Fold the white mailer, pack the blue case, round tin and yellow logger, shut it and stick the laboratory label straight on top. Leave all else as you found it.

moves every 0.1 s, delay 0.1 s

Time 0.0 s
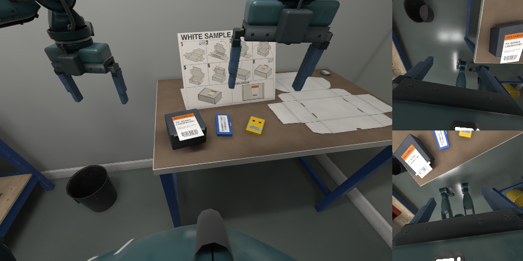C544 R533538323500600499600500493110e597495286 L441557342500600500600500493110e388514289 E504544

hold
E491498
E467494
E434489
E400483
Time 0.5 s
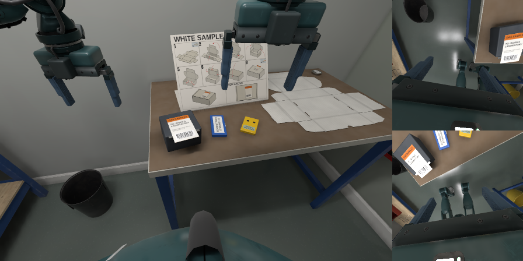C543 R523538326500600499600500503110e591496295 L429557334500600500600500503110e383514277 E498542

E375479
E364476
E368477
E387480
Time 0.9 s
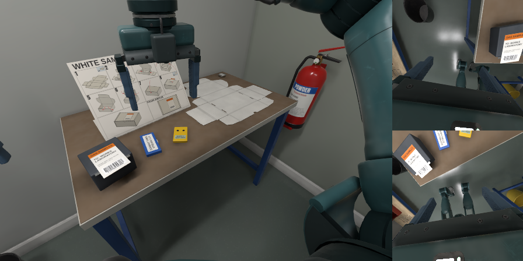C537 R472540323500600499585500553110e546498331 L387559283500600500584500554110e376516210 E468537

E419486
hold
hold
hold
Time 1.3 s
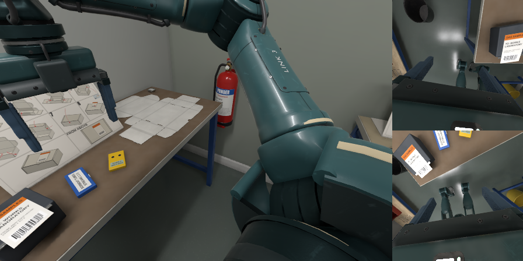C535 R448541311501600499567500574110e517499339 L377560249500600500567500575110e386517176 E452535

hold
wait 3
R500498500 L500498500
R500492500e500492500 L500492500e500492500
R500484500e500483500 L500484500e500483500
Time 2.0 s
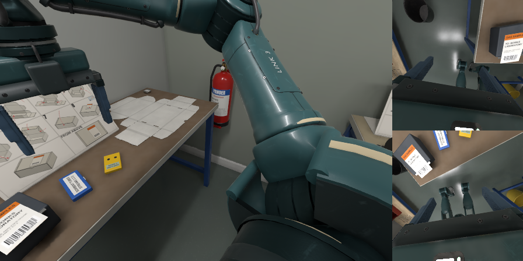C535 R448541311501600499566500575110e516498339 L377559248501600500566500575110e387516175 E451534

R500477500e500477500 L500477500e500477500
R500473500e500476499 L500473500e500476501
R500473500e500477499 L500473500e500477501
R500477500e500478500 L500476500e500478500
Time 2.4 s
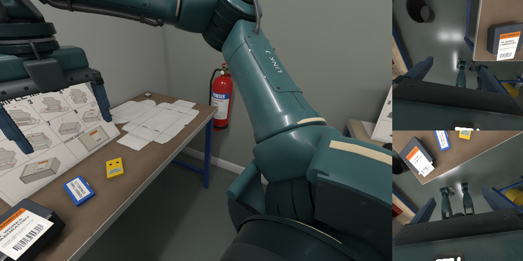C535 R447540311501600499566500575110e516498339 L377558248500600500566500575110e387516175 E451534

R500479500e500478500 L500479500e500478500
R500483500e500480501 L500483500e500479499
R500490500e500486502 L500491500e500486499
hold
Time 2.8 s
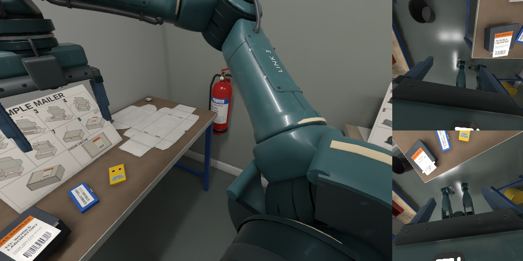C535 R447540311501600499566500575110e516498338 L377558248500600500566500575110e387516175 E451534

hold
R500500500
hold
hold
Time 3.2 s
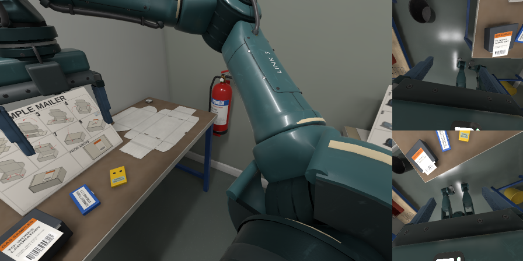C535 R448541311501600499566500575110e516499339 L377560248501600500566500575110e387517175 E451534

B500499500
B501497501
B501495502
B502493502
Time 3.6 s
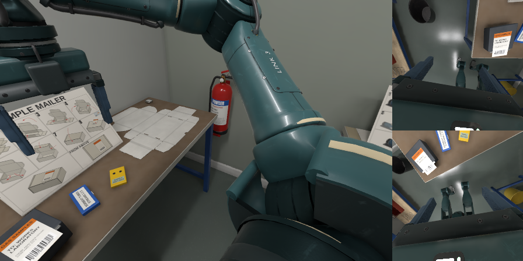C535 R448541311501600499566500575110e516499339 L377560248500600500566500575110e387517175 E451534

B502490503
B503487504
B504485505
B505483505
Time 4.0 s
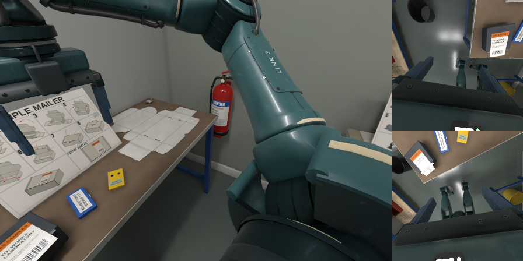C535 R448541311501600499566500575110e516499339 L377560248500600500566500575110e387517175 E451534

B505481506
B505478506
B506476507
B506474508
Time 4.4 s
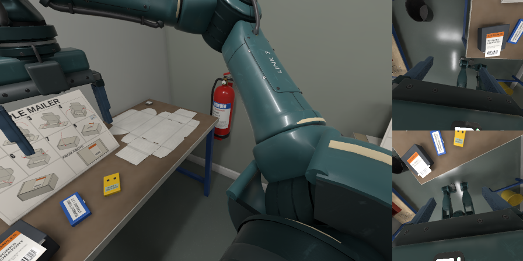C535 R448541311501600499566500575110e516499339 L377560248500600500566500575110e387517175 E451534

B507473509
B507471509
B508469509
B508467510
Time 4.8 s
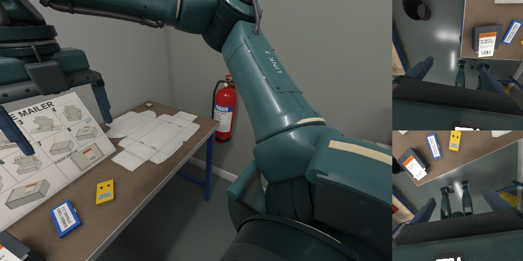C535 R448541311501600499566500575110e516499339 L377560248501600500566500575110e387517175 E451534

B509466510
B509464511
B510463511
B510462512
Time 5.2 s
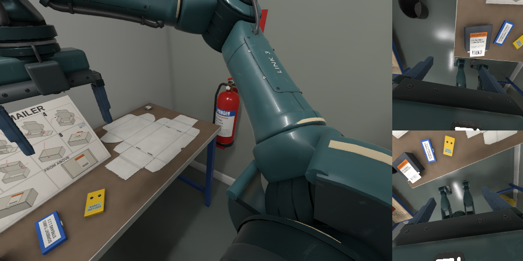C535 R448541311501600499566500575110e516499339 L377560248500600500566500575110e387517175 E451534

B510461512
B510460512
B510459512
B510459512
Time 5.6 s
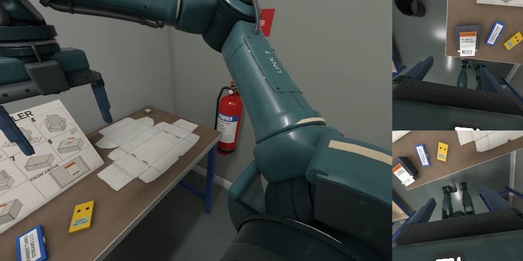C535 R448541311501600499566500575110e516499339 L377560248500600500566500575110e387517175 E451534

B511458513
B511458513
B511458513
B511458512
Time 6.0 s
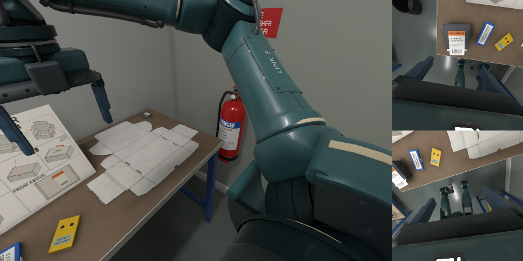C535 R448541311501600499566500575110e516499339 L377560248500600500566500575110e387517175 E451534

B511458513
B510458513
B510459513
B510460512
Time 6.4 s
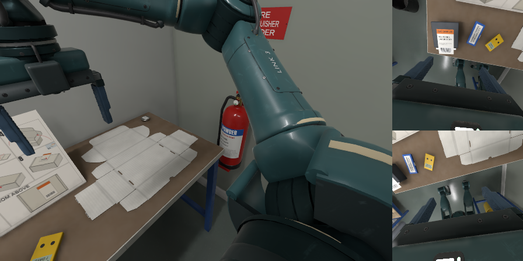C535 R448541311501600499566500575110e516499339 L377560248500600500566500575110e387517175 E451534

B510460512
B510461512
B510462511
B510463511
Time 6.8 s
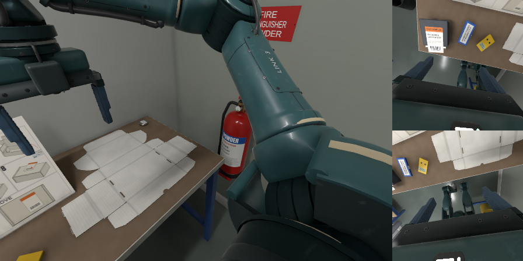C535 R448541311501600499566500575110e515499337 L377560248500600500566500575110e385517174 E451534

B509464511
B509466511
B508468510
B508469509
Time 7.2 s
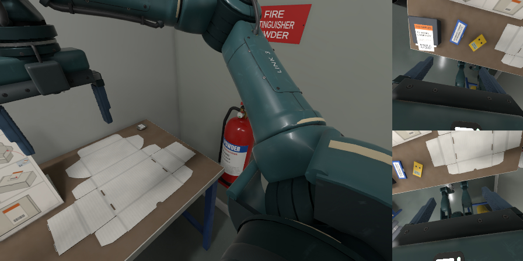C535 R448541311501600499566500575110e515499337 L377560248500600500566500575110e386517174 E451534

B507471508
B507473508
B506475508
B506476508
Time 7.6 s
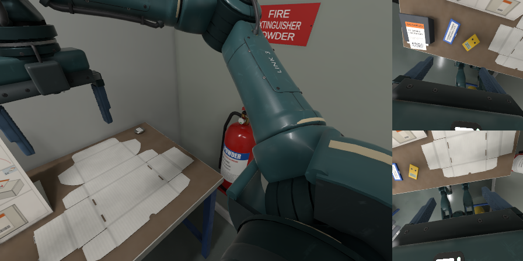C535 R448541311501600499566500575110e516499339 L377560248500600500566500575110e387517175 E451534

B505478507
B505481506
B504483505
B504486504
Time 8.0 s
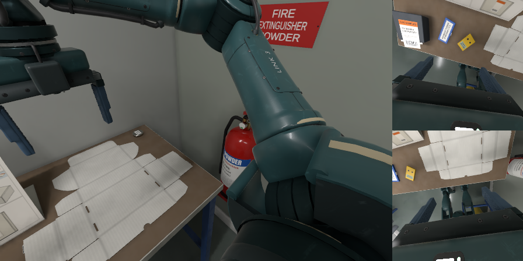C535 R448541311501600499566500575110e516499339 L377560248500600500566500575110e387517175 E451534

B503488503
B502490503
B502492502
B501495502
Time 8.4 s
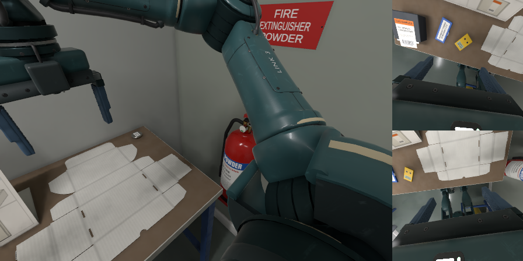C535 R448541311501600499566500575110e516499339 L377560248500600500566500575110e387517175 E451534

hold
hold
hold
hold
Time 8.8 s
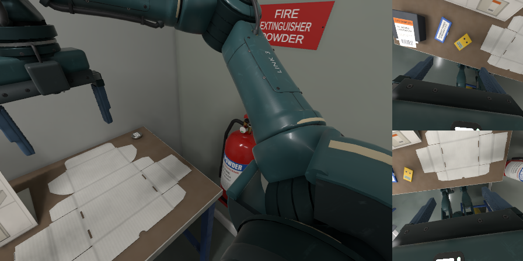C535 R448541311501600499566500575110e516499339 L377560248500600500566500575110e387517175 E451534

hold
E512503
E538511
E573520
E602528
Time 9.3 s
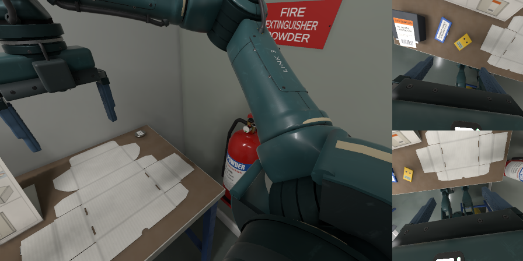C535 R451541313501600499569500572110e521498338 L378559254500600500569500572110e384517180 E454535

E615532
E609530
E583523
hold
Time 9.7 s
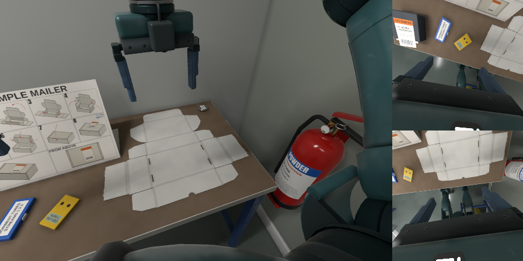C543 R496538328500600499595500531110e569496318 L403557310500600500595500532110e375514242 E482543

hold
hold
hold
hold
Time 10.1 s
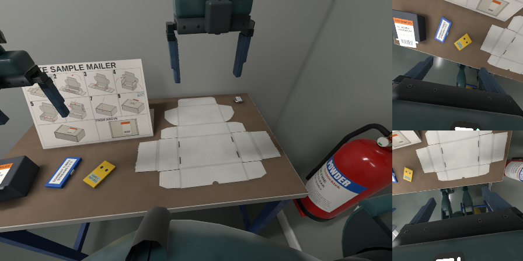C545 R507537329500600499598500520110e579495310 L413556321500600500598500520110e377513257 E489545

hold
hold
R514516502500501500460 L513512500500501500460
R528533503500501500460 L525524500500501500460
R536542504500501500460 L532530500500501501460
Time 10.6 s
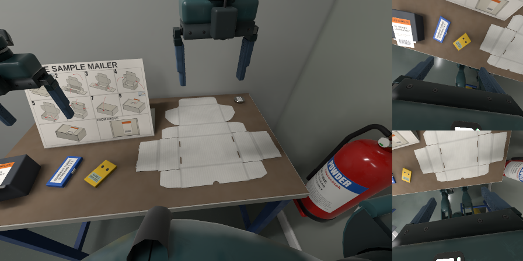C545 R513544329500600499598500519098e585499310 L418561322500600500598500519098e378514259 E489545

R536541505500501499460e533520494 L532529501500501501460
R534540504500502499460 L531529500500502500460
R534540504500502499460 L531529500500502500460
R535541504501501499460 L531529500500502500460
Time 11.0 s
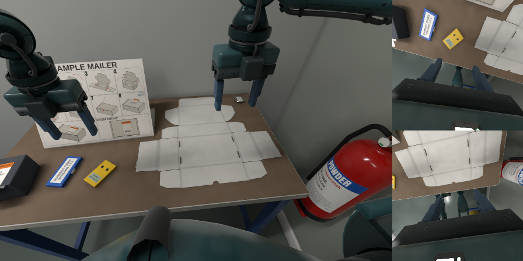C545 R527561331501600499599499517062e598508307 L431573322499600500598501517062e381517267 E489545

R535541504501501499460 L531529500500501500460e514504521
R534540504500501499460 L531529501500501500460
R535540504500502499460 L531529501500501501460
R535541504500502499464 L531529500500502501464
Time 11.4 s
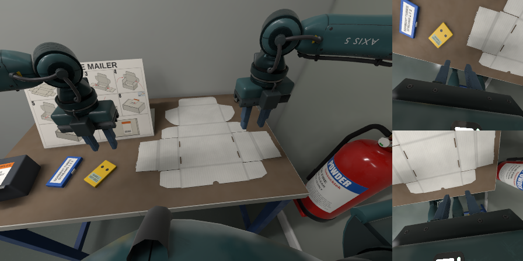C545 R540576332502600500599498516031e607516304 L442584322498600499599502516031e386518274 E489545

R535540504e522518482 L531529500
R534540504501501499500 L531529500500501500500
R534540504 L531529501500501500500
R535540504500502499500 L531529500500502500500
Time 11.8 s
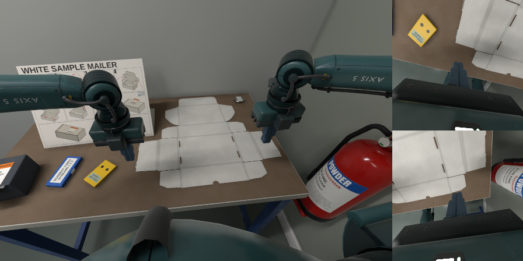C545 R556595334503600500599497514000e618526295 L457598322497600499599503514000e396524286 E489545

R533537504 L528527500
R521524503 L518517500e515505511
R508509501
R500500500501500500500
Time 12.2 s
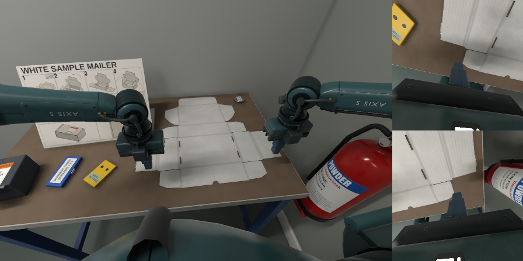C545 R565605335503600500599497512000e621531291 L465605322497600499599504513000e403527291 E489545

L499500500
hold
R500502500 L500503500
R501517498 L500516499
